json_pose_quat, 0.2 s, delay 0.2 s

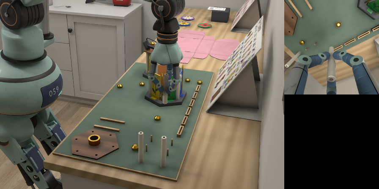R 541 -105 165, 1 -1 -100, 87 49 0, 8, tips 0 -12 146, 10 6 147, -11 6 147. Base. Camera 767 -1017 634, -28 84 -46, 95 32 0
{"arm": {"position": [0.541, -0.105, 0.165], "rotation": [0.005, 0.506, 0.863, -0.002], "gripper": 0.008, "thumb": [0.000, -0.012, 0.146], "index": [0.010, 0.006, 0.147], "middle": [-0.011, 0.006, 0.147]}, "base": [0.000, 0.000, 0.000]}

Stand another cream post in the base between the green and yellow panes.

{"arm": {"position": [0.511, -0.016, 0.198], "rotation": [0.002, 0.505, 0.863, -0.001], "gripper": 0.000, "thumb": [0.000, -0.005, 0.142], "index": [0.000, 0.000, 0.140], "middle": [0.000, 0.000, 0.141]}}
